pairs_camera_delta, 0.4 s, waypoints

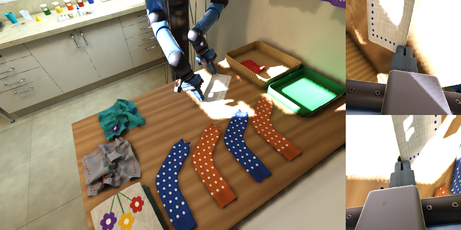R 140 -85 807, 54 68 49, 73 -8 -68, 2. L 233 -248 928, 54 69 49, -73 9 68, 2. Base. Camera 601, -8 -63 -77

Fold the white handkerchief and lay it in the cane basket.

R: position x=+1 y=+0 z=-2 rotation rx=+0.0 ry=+0.6 rz=+0.0 grip=+19 | L: position x=+1 y=+0 z=-1 rotation rx=-0.1 ry=+0.2 rz=+0.0 grip=+22 | base forward=+0 left=+0 turn_left=+0.0
